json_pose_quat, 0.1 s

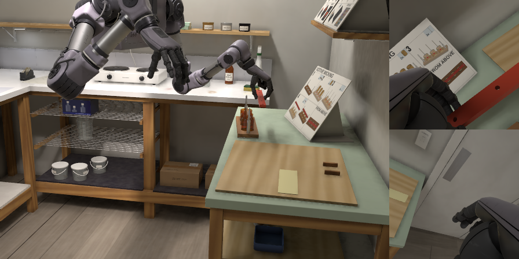R 482 -392 362, 0 0 -100, 100 0 0, 96, tips 15 -12 123, 26 105 124, 5 106 125, -16 106 122, -40 102 103. L 424 369 171, 0 1 -100, -89 -45 0, 21, tips 15 -30 124, 22 -66 125, 5 -66 125, -12 -42 56, -28 -40 51. Base. Camera 1211 -1385 571, -52 81 -28, 84 54 2
{"right": {"position": [0.482, -0.392, 0.362], "rotation": [0.000, -0.707, -0.707, 0.001], "gripper": 0.096, "thumb": [0.015, -0.012, 0.123], "index": [0.026, 0.105, 0.124], "middle": [0.005, 0.106, 0.125], "ring": [-0.016, 0.106, 0.122], "little": [-0.040, 0.102, 0.103]}, "left": {"position": [0.424, 0.369, 0.171], "rotation": [0.003, -0.851, 0.525, 0.001], "gripper": 0.021, "thumb": [0.015, -0.030, 0.124], "index": [0.022, -0.066, 0.125], "middle": [0.005, -0.066, 0.125], "ring": [-0.012, -0.042, 0.056], "little": [-0.028, -0.040, 0.051]}, "base": [0.000, 0.000, 0.000]}

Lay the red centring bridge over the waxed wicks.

{"right": {"position": [0.483, -0.393, 0.363]}, "left": {"position": [0.425, 0.368, 0.171], "gripper": 0.006, "thumb": [0.016, -0.044, 0.119], "index": [0.021, -0.059, 0.123], "middle": [0.005, -0.058, 0.122], "ring": [-0.011, -0.042, 0.057], "little": [-0.028, -0.040, 0.050]}, "base": [-0.036, 0.011, 0.028]}
